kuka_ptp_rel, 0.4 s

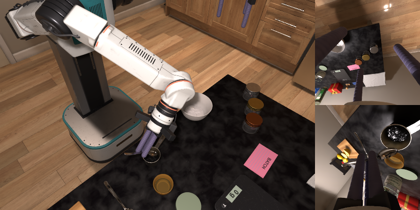R joints 118 -3 27 62 -29 -101 56, 732 -201 111, 0 -64 -77, -26 74 -62, 12. L joints 157 14 -4 78 16 -93 21, 631 385 340, 0 0 -100, 0 100 0, 116. Torso joints 614. Camera 1046 -423 759, -49 46 -74, 68 73 0

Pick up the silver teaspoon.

R: PTP_REL {A1 1.89, A2 -2.47, A3 0.08, A4 6.61, A5 -10.87, A6 1.79, A7 -4.77}
R: GRIP(9.3)
L: PTP_REL {A1 0.04, A2 -0.02, A3 0.01, A4 -0.11, A5 0.09, A6 -0.19, A7 0.07}
SET_torso({t1 -1.1})
